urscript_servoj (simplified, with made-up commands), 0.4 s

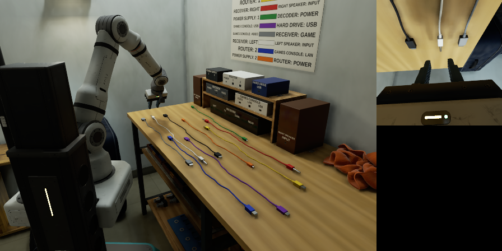R joints 24 25 109 53 37 -97, 623 -138 78, 49 30 -82, -52 85 0, 36. Torso joints 353. Base. Camera -763 -423 491, 93 6 -36, 5 -100 -3
servoj([0.4249, 0.4371, 1.9003, 0.9237, 0.6404, -1.6894])
rq_move(172)
set_torso([0.353])
set_base([0.000, 0.000, 0.0000])

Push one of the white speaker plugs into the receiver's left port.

servoj([0.4169, 0.4576, 1.8881, 0.9238, 0.6607, -1.7334])
set_base([0.000, 0.000, 0.0001])
